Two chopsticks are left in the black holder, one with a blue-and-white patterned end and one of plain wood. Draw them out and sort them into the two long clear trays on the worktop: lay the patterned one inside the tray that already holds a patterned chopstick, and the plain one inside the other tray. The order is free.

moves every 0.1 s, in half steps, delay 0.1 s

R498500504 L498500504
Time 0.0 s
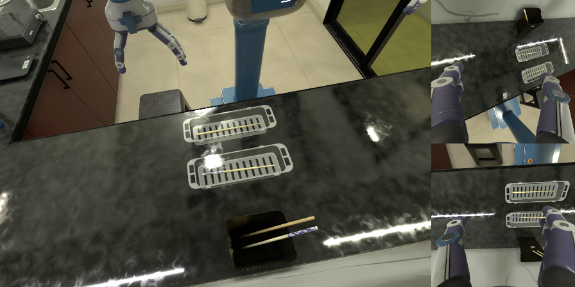C560 R452579354499600502598500518126t500425646i512574647m488574647e439508438 L605566356465582454406470517126t500575645i512426647m488426647e613498466

R496498504500500500500
R496500498498496502500
R493504489494488505500
R490508477489478507500
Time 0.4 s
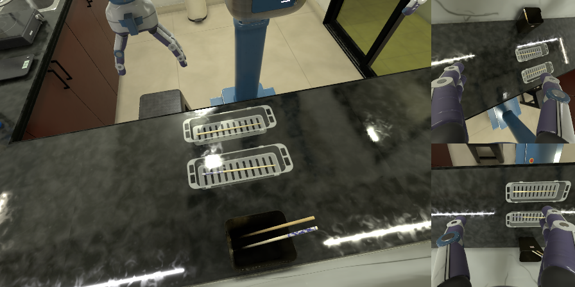C560 R452579353498600501598502520126t500425646i512574647m488574647e439508437 L605566356465582454406470517126t500575645i512426647m488426647e613498466

R489512463485468509500
R487516449483458516500
R486518437480448520500
R487518427478438526500 L502498504
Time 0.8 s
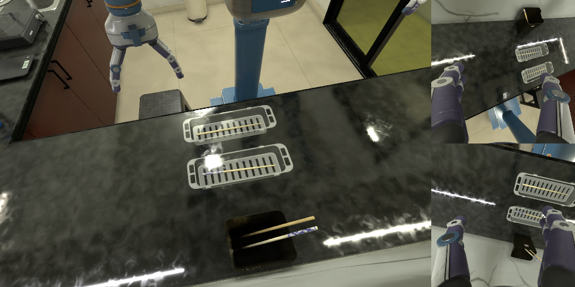C560 R450582343491599489589513544126t500425646i512574647m488574647e442508434 L605566356465582454406470517126t500575645i512426647m488426647e613498466

R488516417477428532500
R494516410477422536500
R501514405478414542500
R511514403478406550500
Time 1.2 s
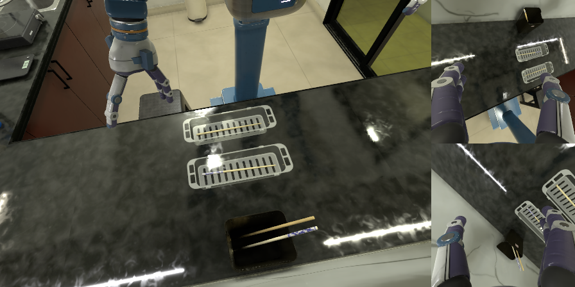C560 R448586323481592466549539578126t500425646i512574647m488574647e448508426 L605566356465582454406470517126t500575645i512426647m488426647e613498466

R525514403479400556500
R540514408481396560500
R554516413482394564500
R571520417480390568500
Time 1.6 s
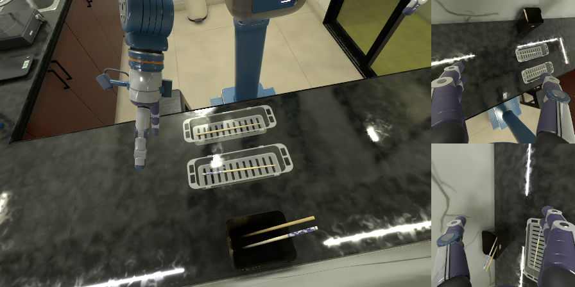C560 R455589301481578440468553579126t500425646i512574647m488574647e455511417 L605566356465582454406470517126t500575645i512426647m488426647e613498466

R584528432480392570500
R598534451480394568500
R608540470478396566500
R615544482474398567500
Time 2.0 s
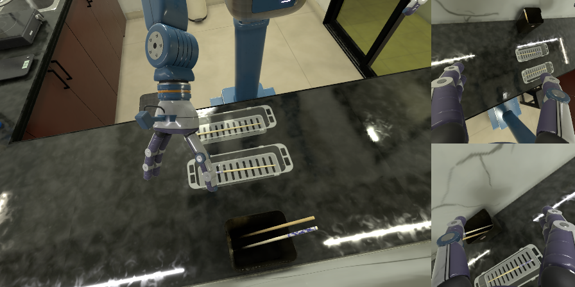C560 R475594285501563423405526520126t500425646i512574647m488574647e464516407 L605566356465582454406470517126t500575645i512426647m488426647e613498466

R612546494471406559500
R609548506471412553500
R604546519470420547500
R597546527472426541500
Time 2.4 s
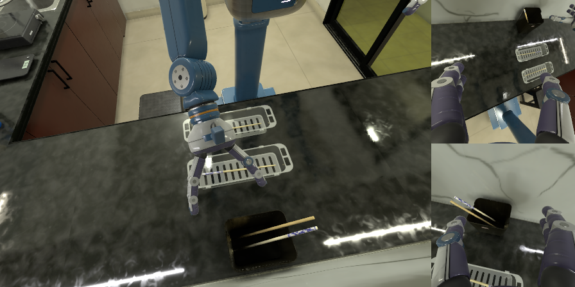C560 R498602281529554421412482456126t500425646i512574647m488574647e471522400 L605566356465582454406470517126t500575645i512426647m488426647e613498466

R583540531473436533500
R571534530476444526500
R559528529480454522500
R543522526485466515500
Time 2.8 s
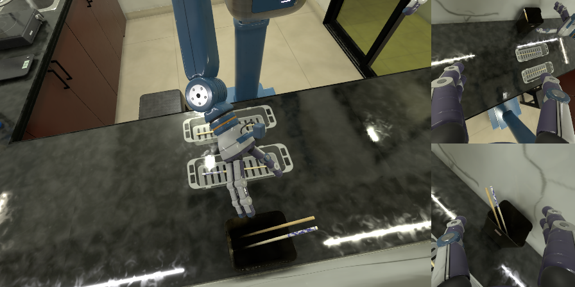C560 R515610286550550429446454430126t500425646i512574647m488574647e477528395 L605566356465582454406470517126t500575645i512426647m488426647e613498466

R528514522491476509500
R516506517494486505500
hold
hold
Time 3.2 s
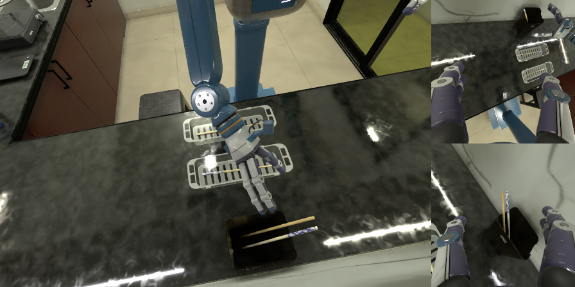C560 R520613288556549434460446426126t500425646i512574647m488574647e479530394 L605566356465582454406470517126t500575645i512426647m488426647e613498466

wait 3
R499498508
R499496508
hold
R501498508
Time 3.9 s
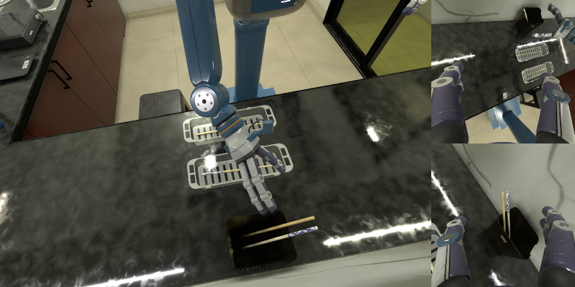C560 R520613289557549434459446426126t500425646i512574647m488574647e478530394 L605566356465582454406469517126t500575645i512426647m488426647e613498466

hold
Rt500503500i500497500m500497500
R502502504t500512500i500488500m500488500
R508506499
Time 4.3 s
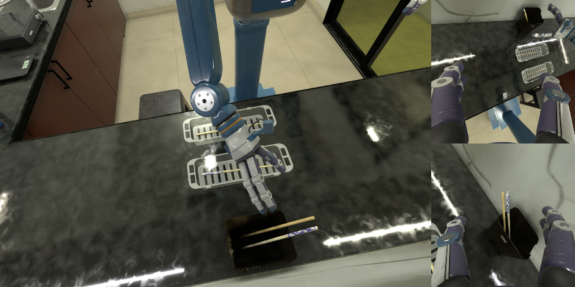C560 R520612289557549434459446426126t500425646i512574647m488574647e478530394 L605566356465582454406469517126t500575645i512426647m488426647e613498466

R513510493t500510500i500489500m500489500
R519514486t500507500i500489500m500489500
R520516482t500506500i500489500m500489500
R521518484t500506500i500489500m500489500
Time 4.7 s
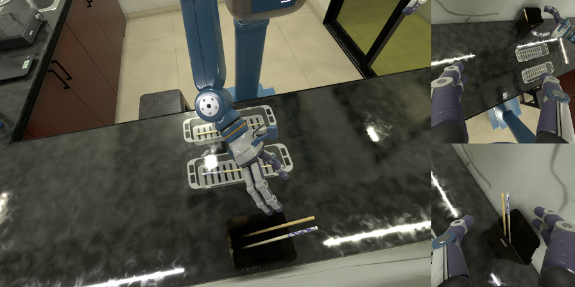C560 R523614286557549434460446426103t500439646i512559647m488559647e481533392 L605566356465582454406470517126t500575645i512426647m488426647e613498466

R519516486498500498500t500506500i500489500m500489500
R519514486t500507500i500489500m500489500
R517514488t500508500i500489500m500489500
R515514491t500509500i500489500m500489500
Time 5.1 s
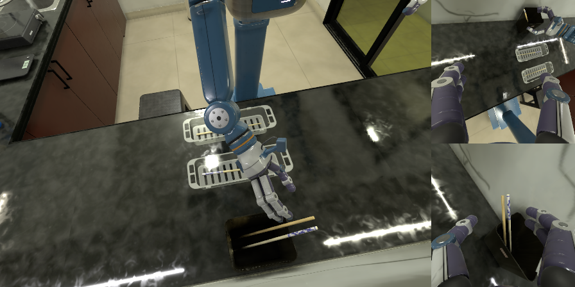C560 R527618280557548434459446426082t500446646i512545647m488545647e485540388 L605566356465582454406470517126t500575645i512426647m488426647e613498466

R515512493t500509500i500488500m500488500
R516510495t500509500i500488500m500488500
R514510497t500508500i500488500m500487500
R510508499t500511499i500487499m500487499
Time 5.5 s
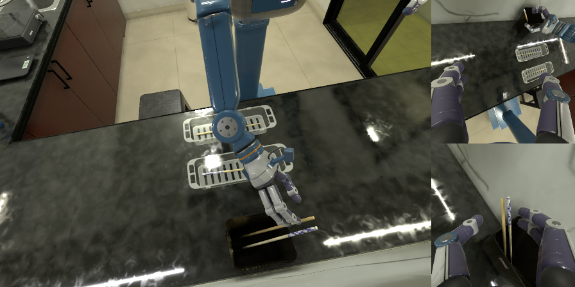C560 R531621276557548434459446426058t500457646i512532647m488532647e488546386 L605566356465582454406470517126t500575645i512426647m488426647e613498466

R508508501t500512499i500494499m500494499
R508506501t500512500i500494500m500494500
R508506503t500512500i500496500
R509504507t500506500i500499500m500499500
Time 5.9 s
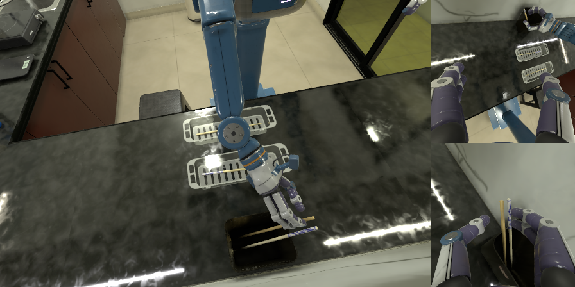C560 R533623273557548434459446426034t500470645i512521646m488521646e489550385 L605566356465582454406470517126t500575645i512426647m488426647e613498466

R507504509t500510497i500491497m500491497
Rt500503500i500499500m500499500
R501500514t500510497i500492498m500492498
Rt500499501i500503501m500503501
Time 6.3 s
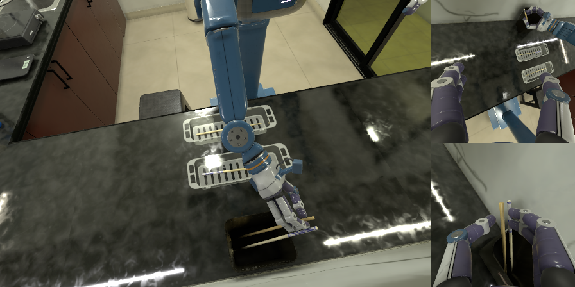C560 R534624272557548433459446426018t500480644i512515645m488515645e490553384 L605566356465582454406469517126t500575645i512426647m488426647e613498466

Rt500503500i500498500m500498500
Rt500498502i500504501m500504501
Rt500501501i500499501m500498501
Rt500503501i500497501m500497501
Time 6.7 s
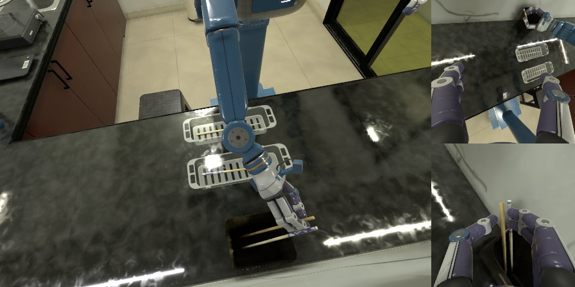C560 R535624272557548433459446426016t500482645i512515646m488515646e490553384 L605566356465582454406469517126t500575645i512426647m488426647e613498466

Rt500504500
Rt500505500i500495500m500495500
Rt500505500i500495500m500494500
Rt500505500i500495500m500494500
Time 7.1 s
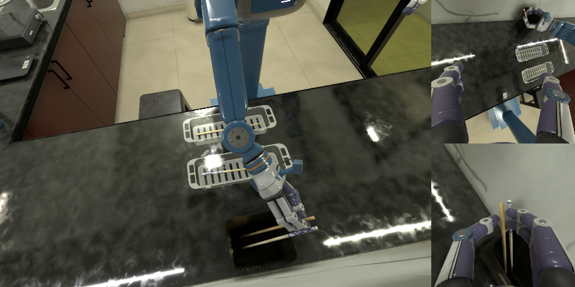C560 R535624272557548433459446426010t500486645i512513647m488512647e490553384 L605566356465582454406469517126t500575645i512426647m488426647e613498466

Rt500505500i500495500m500494500
Rt500501499i500499499m500498499
Rt500504498i500497498m500496498
Rt500505497i500497498m500495497
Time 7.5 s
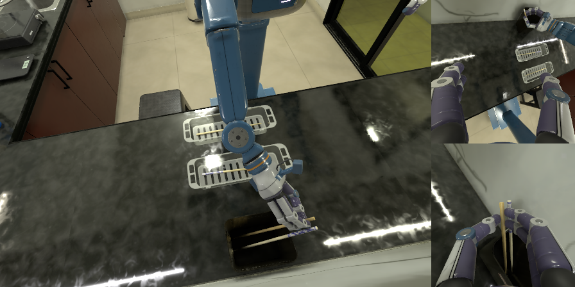C560 R535624272557548433459446426004t500488646i512509647m488509648e490553384 L605566356465582454406470517126t500575645i512426647m488426647e613498466

hold
Ri500497499
hold
hold
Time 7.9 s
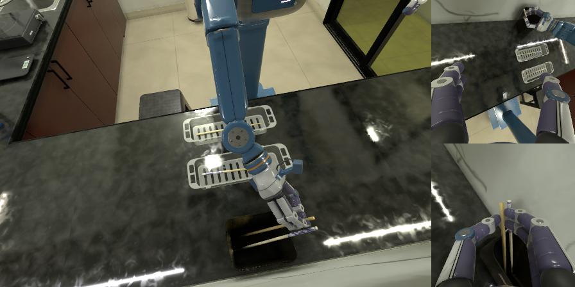C560 R535624272557548433459446426003t500489645i512509646m488508647e490553384 L605566356465582454406469517126t500575645i512426647m488426647e613498466

R504488518
R510476517500500500500
R522456520500500504500
R530438521499500510500
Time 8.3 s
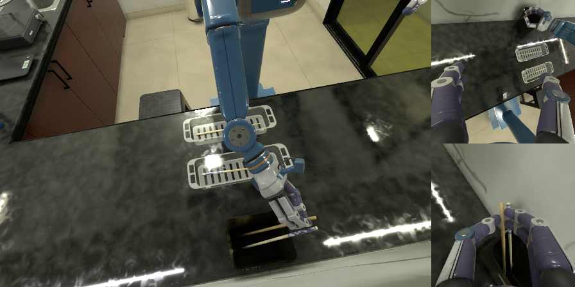C560 R535622272557549433459446426003t500489645i512509646m488508647e491552385 L605566356465582454406470517126t500575645i512426647m488426647e613498466

R538422523497500516500
R543414526498498520500
R542418538500498520500
R537428555502496520500
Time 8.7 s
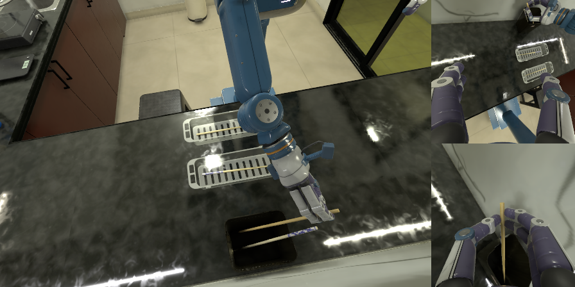C560 R543608273551554433465442426003t500489645i512509647m488508647e497542389 L605566356465582454406470517126t500575645i512426647m488426647e613498466

R528450584506494520500
R516472609510492519500
R505494620513490515500
R497510623519488512500
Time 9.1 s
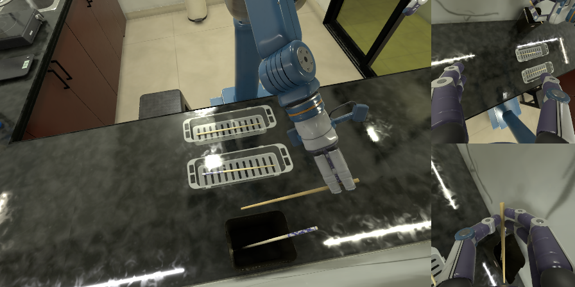C560 R549597287544563436476440424003t500489645i512509647m488508647e503526401 L605566356465582454406469517126t500575645i512426647m488426647e613498466

R495520619523486508500
R493524617527486506500
R491528617528484503500
R486532612530484503500
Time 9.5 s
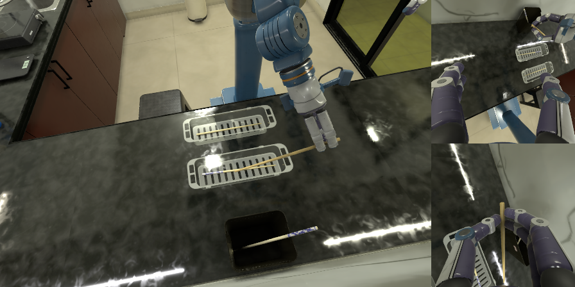C560 R547600310544574449487450415003t500489645i512509647m488508647e507515414 L605566356465582454406470517126t500575645i512426647m488426647e613498466

R479542604532484503500
R471550599535482505500
R466558589535484511500
R463562582534484517500
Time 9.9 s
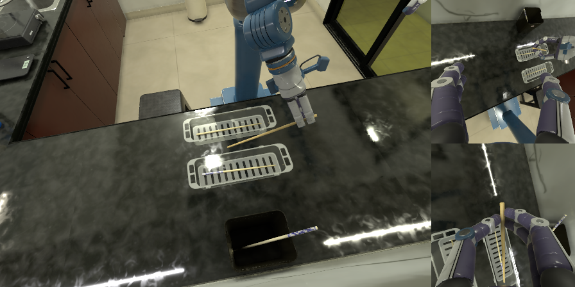C560 R542608331545584471498468405003t500489645i512509647m488508647e505511418 L605566356465582454406469517126t500575645i512426647m488426647e613498466

R465562574532486521500
R462562568530488525500
R461562562529490528500
R459564558527492528500
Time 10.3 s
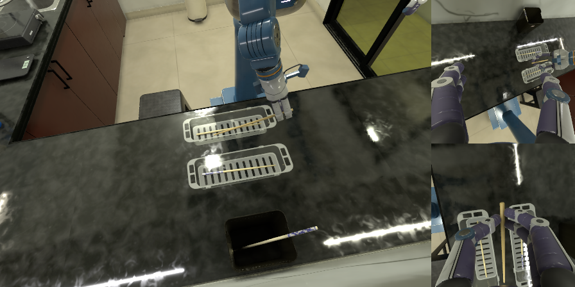C560 R534622346533594494510491401003t500489645i512509647m488508647e505513415 L605566356465582454406469517126t500575645i512426647m488426647e613498466

R457568560527494528500
R457570560526494526500
R461562554522496520500
R466552545517496514500
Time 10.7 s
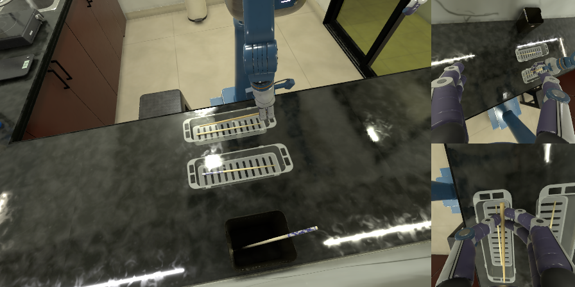C560 R524636358514598514514512402003t500489645i512509647m488508647e508519410 L605566356465582454406470517126t500575645i512426647m488426647e613498466

R477536534511498507500
R486522525506498503500
R493508515
hold
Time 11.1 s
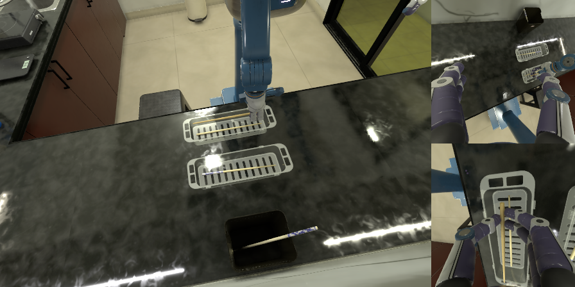C560 R518645365507597523515522403003t500489645i512509647m488508647e507523405 L605566356465582454406470517126t500575645i512426647m488426647e613498466

hold
hold
hold
hold
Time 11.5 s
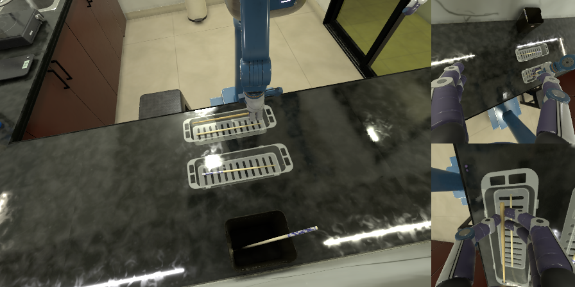C560 R517645365506597523515522404003t500489645i512509647m488508647e507523405 L605566356465582454406469517126t500575645i512426647m488426647e613498466

R505498506
hold
hold
Ri500496499m500497499
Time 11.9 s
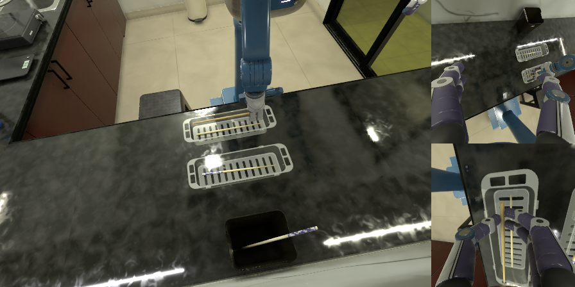C560 R518645365506597523515522404003t500489645i512509647m488508647e508523405 L605566356465582454406469517126t500575645i512426647m488426647e613498466

hold
hold
R501506506
R499518506500498498500
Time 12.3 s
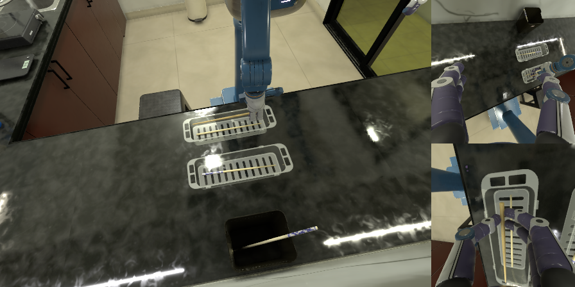C560 R518645365506597523515522404003t500489645i512509647m488509647e507523405 L605566356465582454406470517126t500575645i512426647m488426647e613498466

R498530504502496498500
R500538502502496498500
R500536504
R501528506
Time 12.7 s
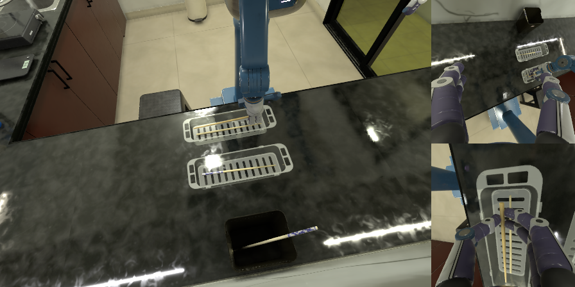C560 R517651365507597524517523404003t500489645i512509647m488509647e507527402 L605566356465582454406470517126t500575645i512426647m488426647e613498466

R503518506
R503510506
hold
R500498504
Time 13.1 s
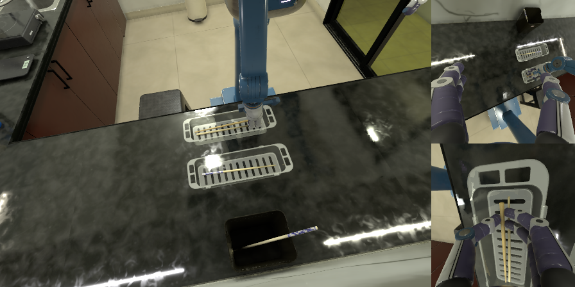C560 R517656365507597524517523404003t500489645i512509647m488509647e507530399 L605566356465582454406469517126t500575645i512426647m488426647e613498466

hold
hold
Rt500504499i500497499m500497499
Rt500501500i500499500m500499500
